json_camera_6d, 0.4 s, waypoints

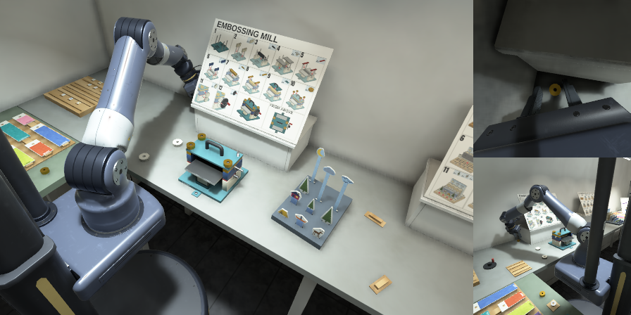R -123 -230 1246, 48 70 54, -12 65 -75, 42. Base. Camera 702, 5 -75 -66
{"arm": {"position": [-0.123, -0.230, 1.246], "rotation": [0.871, -0.295, -0.393, -0.115, 0.655, -0.747], "gripper": 0.042}, "base": [0.000, 0.000, 0.000]}

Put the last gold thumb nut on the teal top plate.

{"arm": {"position": [-0.126, -0.204, 1.266], "rotation": [0.874, -0.351, -0.336, -0.019, 0.667, -0.745], "gripper": 0.042}, "base": [0.000, 0.000, 0.000]}
